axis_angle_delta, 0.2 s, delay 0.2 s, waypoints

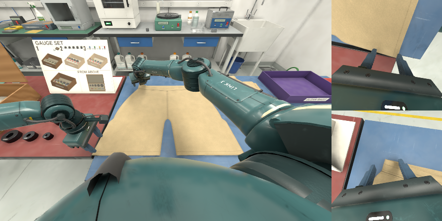R 737 -99 41, 57 2 -82, 6 -100 1, 63. L 394 162 44, 0 0 -100, -93 37 0, 56. Base. Head -22 49. Camera 102 -29 471, 61 -24 -75, -37 -93 0

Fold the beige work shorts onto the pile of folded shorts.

right position: 0.1 0.0 -1.0; rotation: -0.21 -0.98 -0.03 0.2
left position: 0.0 0.0 -1.1; rotation: -0.05 -0.50 -0.86 0.2
base: 0.0 0.0 0.0
